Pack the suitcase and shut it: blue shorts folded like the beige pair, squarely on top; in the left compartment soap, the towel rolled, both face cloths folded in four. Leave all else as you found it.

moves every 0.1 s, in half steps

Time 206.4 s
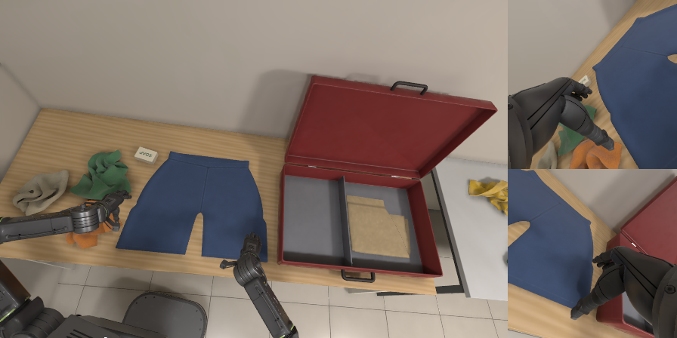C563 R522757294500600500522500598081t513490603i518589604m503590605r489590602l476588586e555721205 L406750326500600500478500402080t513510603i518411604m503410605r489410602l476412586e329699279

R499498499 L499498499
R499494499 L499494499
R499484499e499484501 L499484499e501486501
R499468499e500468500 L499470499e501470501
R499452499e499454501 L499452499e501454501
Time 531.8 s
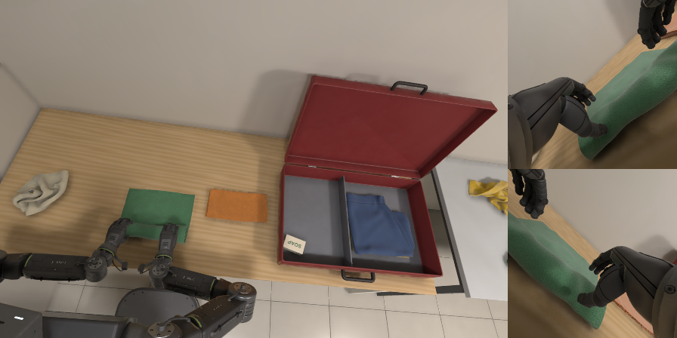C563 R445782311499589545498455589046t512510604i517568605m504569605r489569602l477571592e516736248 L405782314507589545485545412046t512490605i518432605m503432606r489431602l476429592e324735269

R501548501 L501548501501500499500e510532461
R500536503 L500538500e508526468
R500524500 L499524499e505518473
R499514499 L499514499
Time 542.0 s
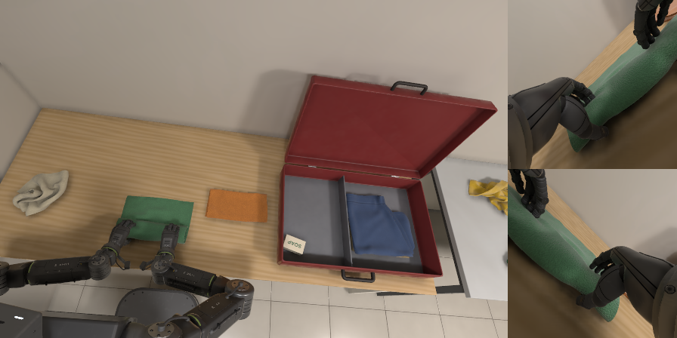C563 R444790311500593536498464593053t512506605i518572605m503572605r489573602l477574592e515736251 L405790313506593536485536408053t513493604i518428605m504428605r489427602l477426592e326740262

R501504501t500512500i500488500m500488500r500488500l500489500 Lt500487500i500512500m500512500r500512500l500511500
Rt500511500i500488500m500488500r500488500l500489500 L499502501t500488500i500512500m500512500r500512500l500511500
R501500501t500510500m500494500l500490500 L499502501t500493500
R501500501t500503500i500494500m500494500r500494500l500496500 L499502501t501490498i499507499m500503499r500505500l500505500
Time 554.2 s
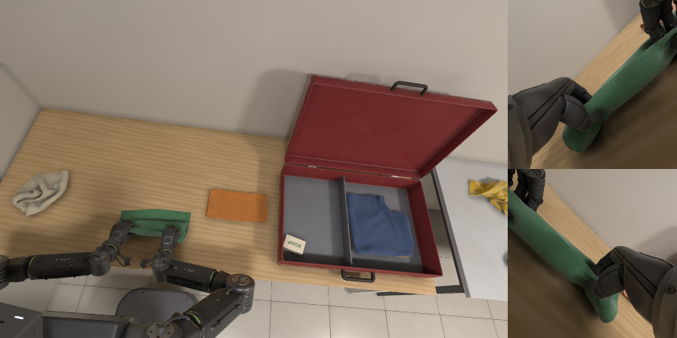C563 R445789313499594535498465594003t512534603i513549604m503549605r489544602l477545592e515733255 L405789315506594534485534407011t514469603i516445605m503445605r489447602l476450592e326738266

Rr500499500
Li501519494l501501500
Ri503483494r500499500 L499500499500500500500r501504499
Li501519493m501511496
R500498497t504522489i503484494m501492496r500501500l500501500 Lt503474487i501520493m501512496l500501500
R500496497503500500500t502510496i503493497m500499498r500506500l499506501
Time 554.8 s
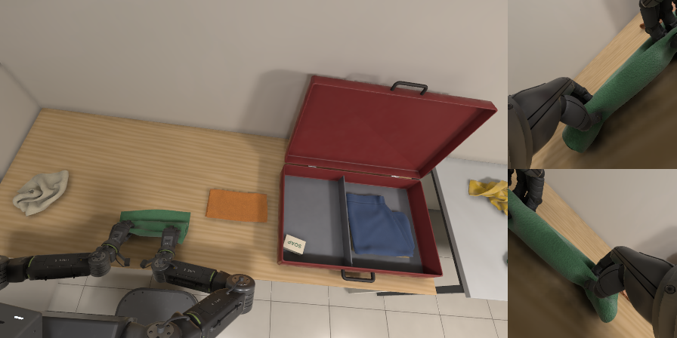C563 R445789312499594534498466594003t513533603i514549605m503549605r489544602l477545592e516733255 L405789315506594534485534407011t515470603i517446606m504446606r490448602l477451592e326738266

R500494497506500500500t500494501i503504500m500506500r500511500l500510500
R500492497508500500500t500488501i502509500m500509500r501509500l500510500 Lt502473487l500501500
R499492499508500500500t499486501i503509500m500509500r500508500
R499492499508500500500t499489501m500505500r500506500l500506500
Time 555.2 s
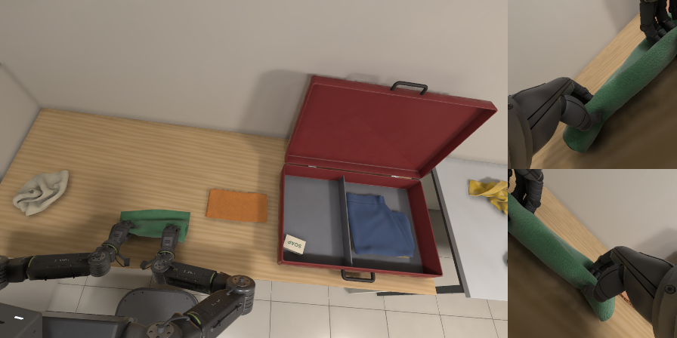C563 R445788312499592538498462592023t513522604i517557605m503558605r490555602l477556592e516733254 L405789315505594534485534407011t515470603i518446606m504446606r490448602l477452592e325738266

R499492499508500500500t500495500i501503500r500505500l500505500 Li499520492
R500494500t500494500i500506500m500506500r500509500l500510500 Lm499512495
R500494503506500500500t500490500i499511500m500511500r500510500l501511500 Ll500501500
R500494503r500510500 Lm500512495
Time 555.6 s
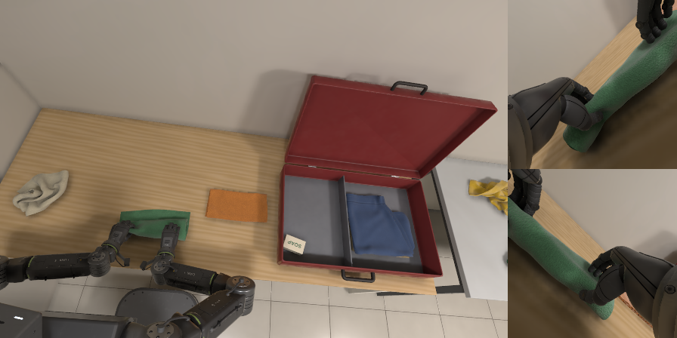C563 R445787313499591541498459591039t512514604i518566605m503566605r489565602l477567592e516734254 L405789315505594534485534407010t516470603i519447606m503447606r490448602l477453592e325738266

R498492504r500507500l500506500 Lt501472486r500504499
R498492504503500500500l500504500
R498492504
R500494503503500500500e500496508
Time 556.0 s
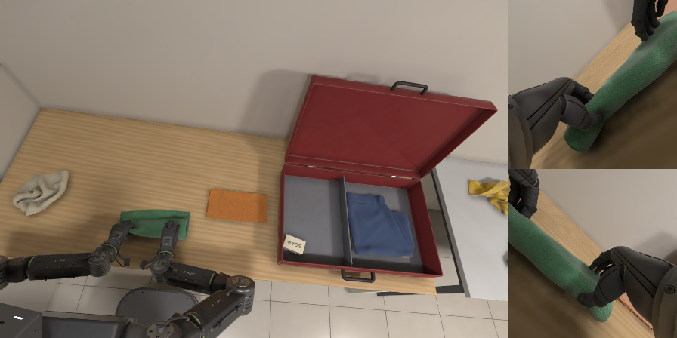C563 R445786314499591542498458591047t512509604i517569605m503569605r489570602l477572592e516733254 L405789315505594534485534407010t516470603i520446606m504447606r490449602l477453592e325738266

R501494504503500500500 Lr500504499
R501494504503500500500
R500498503
R500506503
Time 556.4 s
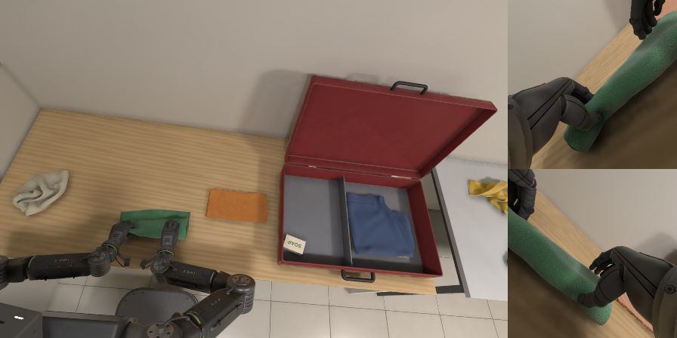C563 R445785314499590543498456590048t512509604i517570605m503569605r489570602l477572592e516733255 L405789315505594534485534407010t516470603i520446606m504447606r489450602l477453592e325738266

R499514501500500500500
R500518500497500500500
R500518500
R501516499497500500500 Lr500504499
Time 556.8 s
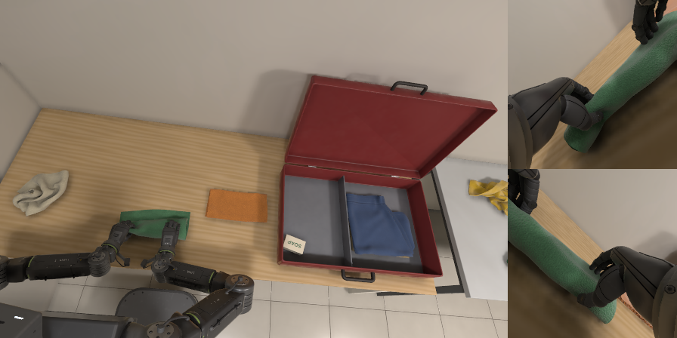C563 R445788315499591543498457590048t512509604i517570605m503569605r489570602l477572592e515734255 L405789315505594534485534407010t516470603i520446606m504447606r489450602l477453592e325738266

R500514497497500500500
R500512497497500500500
R500510500497500500500t500507500i500494500m500495500r500494500l500496500 Lr501504498
Rt500512500i500488500m500489500r500489500l500490500
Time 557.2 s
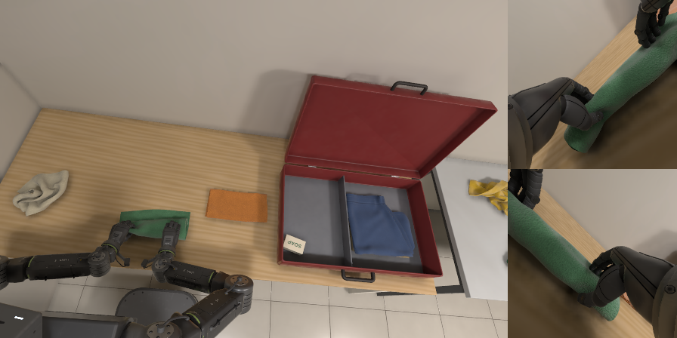C563 R445790315499591541498459591043t512512604i517568605m503568605r489568602l477570592e514734255 L405789315505594534485534407010t516470603i520446606m504447606r489450602l477453592e325738266

R500504503t500513500i500488500m500488500r500488500l500490500
Rt500501500i500497500m500498500r500495500l500494499
R501502501t501512497i500494499m500498499r500495500l500495500
R501504501t502523492i500488497m500494498r500496500l500495500
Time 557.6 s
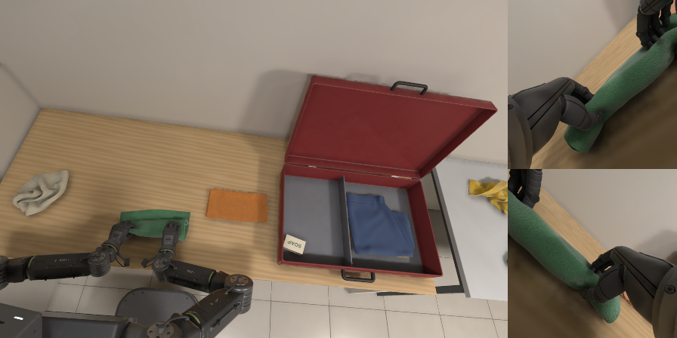C563 R445790315499591541498459591025t513523603i517560605m503561604r489559603l477560592e514734255 L405789315505594534485534407010t517470603i520446606m504447606r490450602l477453592e325738266

Rt503531488i500483496m500491498
R501504501i500485496m500492498r500497500
R501502501t502517492i500485495m501493498r500496499l500497500
R501504501t502515493m501493498r500495499l500496500
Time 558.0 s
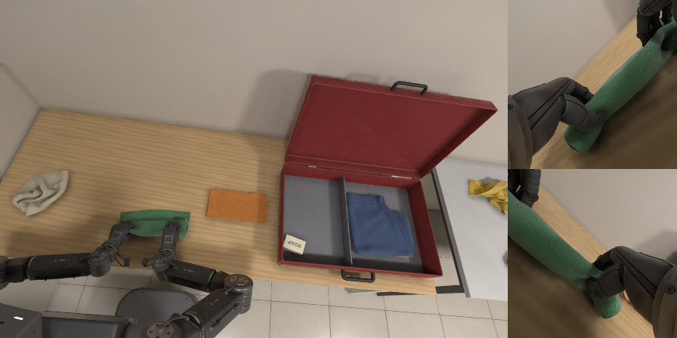C563 R445790316499591541498459591008t514535600i518555604m504556604r489556603l477556592e514734255 L405789315506594534485534407010t517470603i520446606m504447606r490450602l477453592e325738266

R503504503t502513495i499487497m500493499
Rt501510497i499489498m500494500r500495500l500497500
R501504501t500506499i499492499m500496500
Rt500503500i500493499r500495500l500498500
Rt501512495i499488496m500494498r500495499l500497500
R501504501t503522489i499483494m500491497
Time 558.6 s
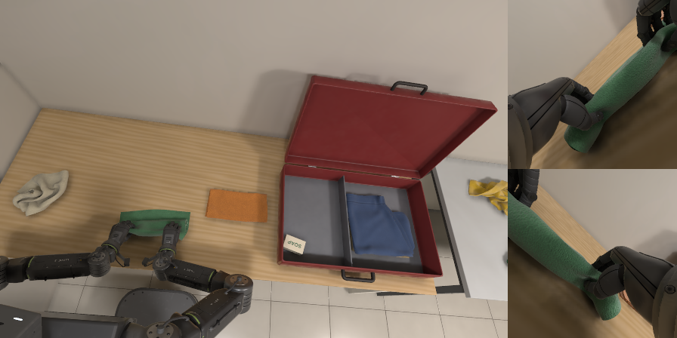C563 R445790316499591541498459591007t513534602i517554605m503554605r489552603l477551592e514734255 L405789315506594534485534407010t517470603i520446606m504447606r490450602l477453592e325738266

Rt503523488i499483493
hold
Ri500483494m501491497
hold
R503502497497500500500t503522489i500482494r501496499
R500498492493500498500i499482493l500499500
R499494487489500500500t503523488m500490496r500496499 Lr500503499
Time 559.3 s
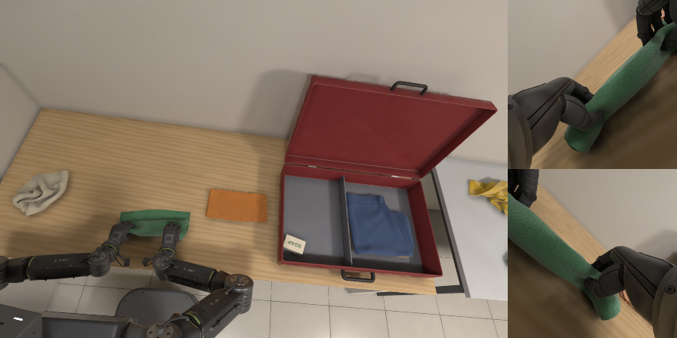C563 R445790316499592540498460591006t514535602i518553606m504553605r489551603l477550592e515734255 L405789315506594534485534407010t517470603i520446606m504447606r490450602l477453592e325738266

R499492484487500501500i498481493r500496499l500498500
R499492484489500500500
hold
Rt503524488r500497500
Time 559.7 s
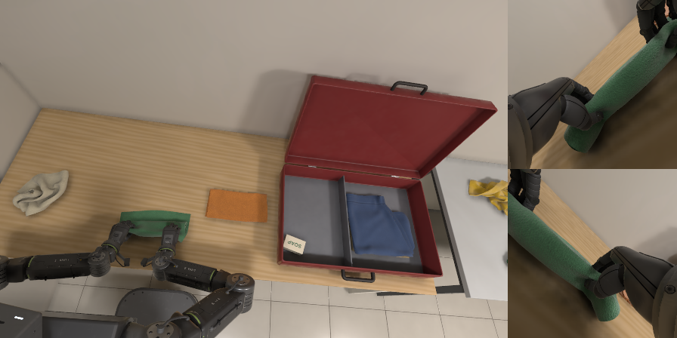C563 R445789314500594535498465594005t513534602i516553605m503552605r489549603l477548592e515733255 L405789315506594534485534407010t517470603i520446606m504447606r489450602l477453592e325738266

Rt504524487m501491497r500497500
hold
Rt504525487m501490497r501496499l500499500
R500500500499500501500i501481492m500490496 L500500500
R501492504492500500500 L500492508493500501500
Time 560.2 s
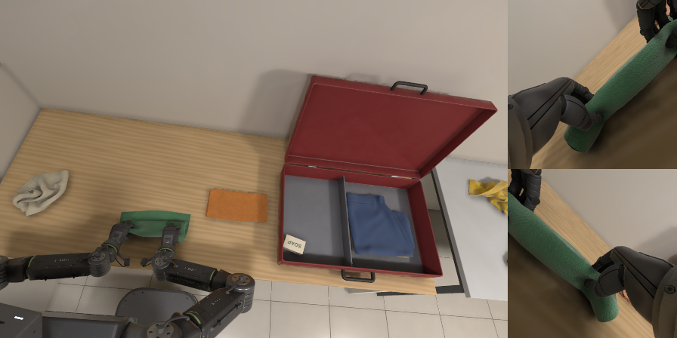C563 R445789314500594534498466594005t514535603i518552606m503551605r489548603l477547592e515733256 L405789315505594533485534407010t517470603i520447606m504447606r489450602l477453592e325738266

R501484513483500499500 L501484518483500502500
R501478518476500500500e503474533 L502478526476500503500
R501476521472500499500m501490496r500497499l500499500 L502476528473500503500
R500478524466500499500t502526486 L503478530467500506500e508470547
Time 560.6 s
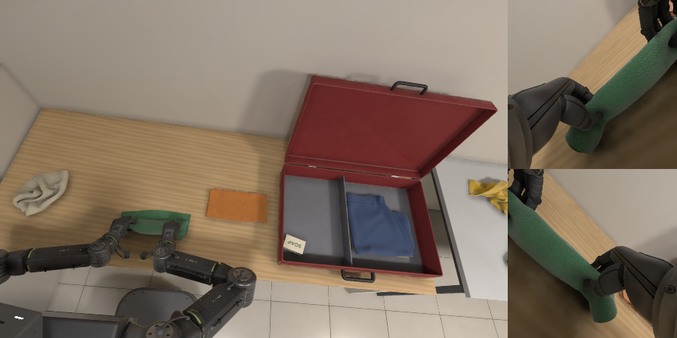C563 R445786316500598521498479598004t515534603i520552605m503551605r489547603l477547592e516730259 L405786319504598521484522404010t516470603i520447606m504447606r489450602l477453592e326735270

R502482526460500498500 L503482530462500506500
R502486528458500498500i497481493 L502486531457500507500m500511495
R500490530456500500500r500498499 L502490531457500507500r500503499
R500492533455500498500 L502492531456500508500l500501500
